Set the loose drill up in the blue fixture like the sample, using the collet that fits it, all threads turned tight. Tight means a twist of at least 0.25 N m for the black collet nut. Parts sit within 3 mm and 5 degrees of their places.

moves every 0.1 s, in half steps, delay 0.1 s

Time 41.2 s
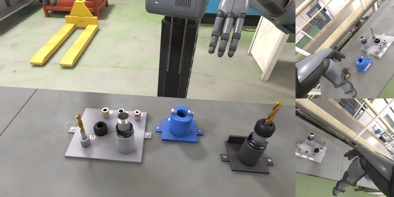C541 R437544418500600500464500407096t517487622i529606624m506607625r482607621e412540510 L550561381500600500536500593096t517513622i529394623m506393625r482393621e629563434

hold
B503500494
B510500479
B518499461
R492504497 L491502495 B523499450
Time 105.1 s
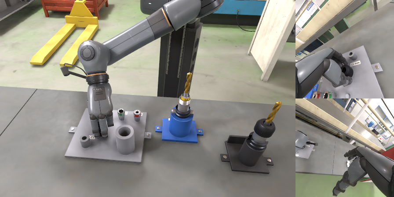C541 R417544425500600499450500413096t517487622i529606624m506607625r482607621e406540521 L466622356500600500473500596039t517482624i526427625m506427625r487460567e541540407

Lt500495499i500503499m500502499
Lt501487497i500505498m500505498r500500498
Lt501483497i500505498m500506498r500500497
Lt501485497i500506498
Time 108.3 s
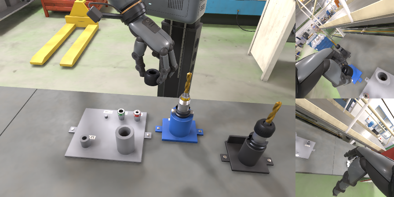C541 R417544425500600500450500413096t517487622i529606624m506607625r482607621e406540521 L507572358500600500408500540034t517480624i526430625m506429625r486457556e563509407

L575450502500462500500e524444531
L581458502502462500500e530456526
L571476501502466500500
L551504501502472498500
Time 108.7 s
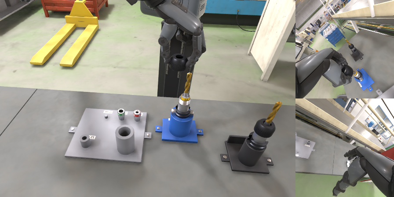C541 R417544425500600500450500413096t517487622i529606624m506607625r482607621e406540521 L523562358499600500401499513034t517480624i526430625m506429625r486457556e569497414

L531516502502482498500
L512510500500492498500
hold
hold
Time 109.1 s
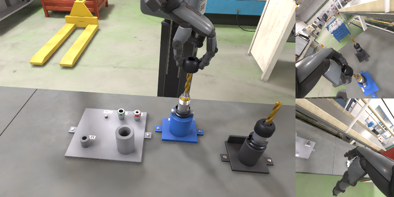C541 R417544425500600500450500413096t517487622i529606624m506607625r482607621e406540521 L528564359500600500400500502034t517480624i526430625m506429625r486457556e573497413

hold
L502516500
L502534502
L502538502
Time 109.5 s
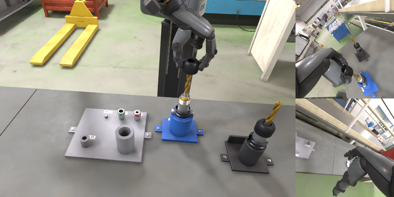C541 R417544425500600499450500413096t517487622i529606624m506607625r482607621e406540521 L529567359500600500400500502034t517480624i526430625m506429625r486457556e573497413

L500536502
L500538502
L500542502
L500550500e491514491
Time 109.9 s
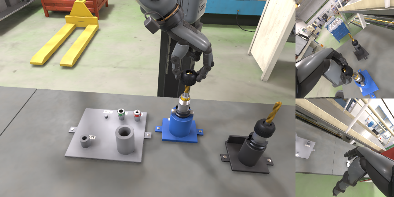C541 R417544425500600500450500413096t517487622i529606624m506607625r482607621e406540521 L529575359500600500400500502034t517480624i526430625m506429625r486457556e572500411

L500552500e489514491
L500542500e493512493
L500526500e495510495
L500520502e498508496
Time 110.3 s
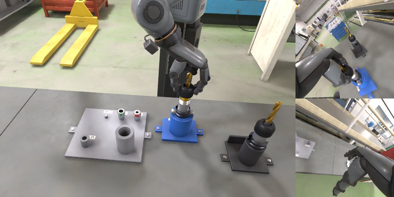C541 R417544425500600500450500413096t517487622i529606624m506607625r482607621e406540521 L529585359500600500400500502034t517480624i526430625m506429625r486457556e570503410

L500518502500500502500e498508496
L500518500e498506496
L500518500
hold
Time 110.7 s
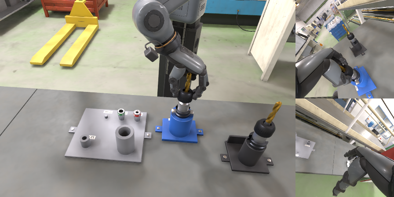C541 R417544425500600500450500413096t517487622i529606624m506607625r482607621e406540521 L529590359500600500400500502034t517480624i526430625m506429625r486457556e570505409

hold
L500502502
hold
L500502502500502500500
L498500502500518500500
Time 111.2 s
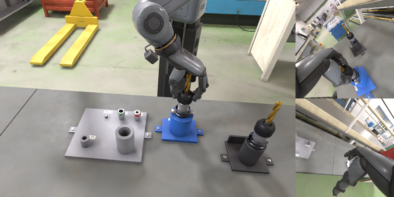C541 R417544425500600500450500413096t517487622i529606624m506607625r482607621e406540521 L529590359500600500400500503034t517480624i526430625m506429625r486457556e570505408

L498500502500540500500
L500500502500566500500
L500500502500586500500
L500500502500600500500e586500511
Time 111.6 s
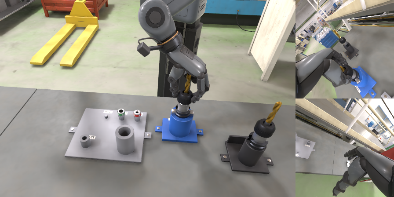C541 R417544425500600500450500413096t517487622i529606624m506607625r482607621e406540521 L529590359500600500407500538034t518480624i526430625m506429625r486457556e574503409

L500500502500608500500e610522510
L500500502500610502500
L500500502498610502500e618542525
L500500502498612500500
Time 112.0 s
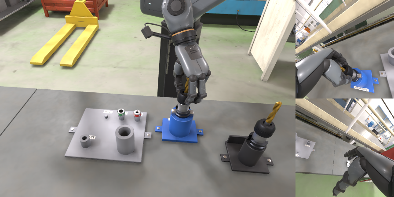C541 R418544425500600500450500413096t517487622i529606624m506607625r482607621e406540521 L528591359500600501462499593034t518480624i526429625m506429625r486457556e595506412

L500500502500612500500
L502500502500606500500
L502500502498602500500
L502500502500592500500
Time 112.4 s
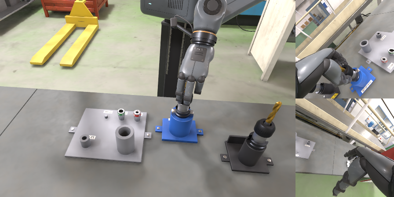C541 R417544425500600500450500413096t517487622i529606624m506607625r482607621e406540521 L528591359501600500540499592034t518480624i526429625m506429625r486457556e615514419

L504500501500578502500
L504500501500566502500
L504500501500564500500
L504500499500566500500e488508485
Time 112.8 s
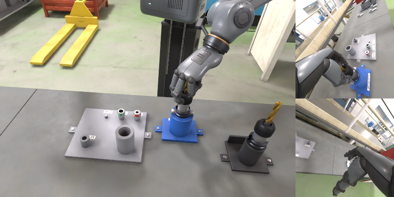C541 R417544425500600500450500413096t517487622i529606624m506607625r482607621e406540521 L528591359500600500583500556034t518480624i526429625m506429625r486457556e619515422

L502500500500568500500e487522477
L504500501500572500500e482530472
L504500501502586500500e467536460
L502500500502600500500
